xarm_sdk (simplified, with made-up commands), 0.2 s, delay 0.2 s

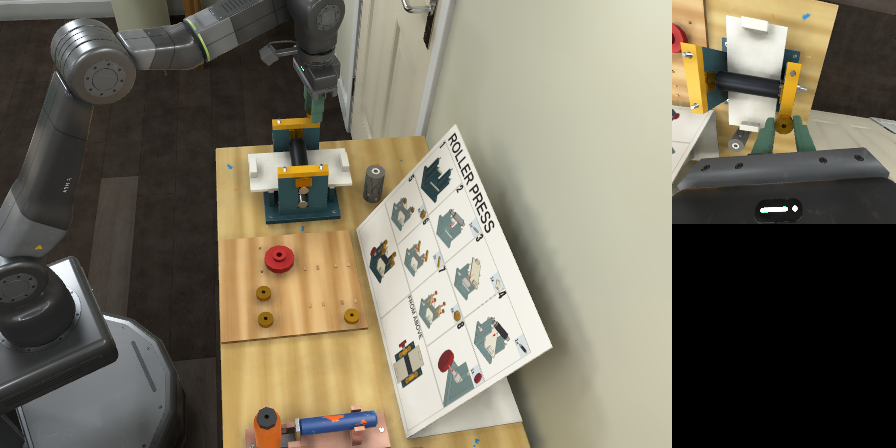R 678 -46 156, -1 0 -100, 16 99 0, 26. Base. Camera 198 -833 937, 37 52 -77, 85 -52 5
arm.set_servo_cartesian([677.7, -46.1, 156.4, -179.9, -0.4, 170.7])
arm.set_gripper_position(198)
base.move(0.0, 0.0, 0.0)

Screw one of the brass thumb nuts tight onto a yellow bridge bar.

arm.set_servo_cartesian([677.3, -45.8, 150.4, -179.9, -0.4, 170.7])
arm.set_gripper_position(1)
